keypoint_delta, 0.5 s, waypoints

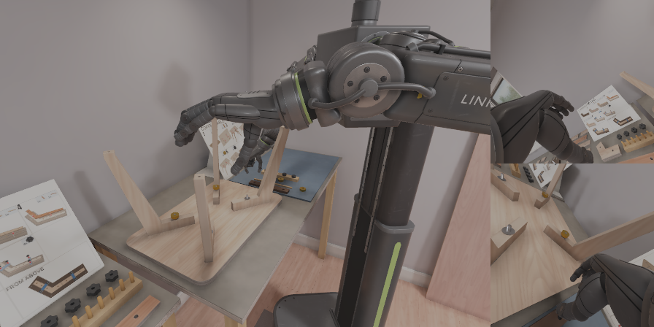R 31 505 1101, 4 100 -4, -100 3 -8, 25, tips 13 13 104, 13 66 105, 6 36 63, -8 34 55, -18 33 50. L -47 127 340, -51 85 12, 83 52 -20, 67, tips 12 1 105, 17 -79 106, 3 -79 105, -11 -79 102, -23 -80 90. Base. Camera 605, 0 39 92, 100 1 0

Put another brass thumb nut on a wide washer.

R641535560497502505488499516t500500500i500500500m500500500r500500500l500500500 L500500500504502499496497501t500500500i500500500r500500500l500500500 B500500500
